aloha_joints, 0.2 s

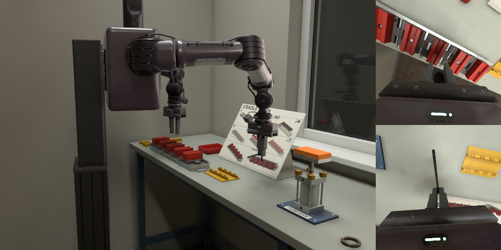R joints 93 14 -112 75 -70 8 123, 534 -66 124, -1 0 -100, -48 88 0, 4. L joints 80 97 -96 132 -77 -10 -21, 285 370 141, 0 0 -100, 57 -82 0, 26. Torso joints 792. Base. Camera -91 -1288 471, 25 95 -17, 97 -26 0
[1.394, 1.691, -1.684, 2.301, -1.343, -0.177, -0.375, 0.23, 1.628, 0.252, -1.955, 1.317, -1.229, 0.146, 2.149, 0.04, 0.792, 0.000, 0.000, 0.000]

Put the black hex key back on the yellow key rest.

[1.395, 1.668, -1.674, 2.309, -1.333, -0.147, -0.373, 0.23, 1.615, 0.315, -1.917, 1.386, -1.202, 0.134, 2.200, 0.00, 0.792, 0.000, 0.000, 0.000]
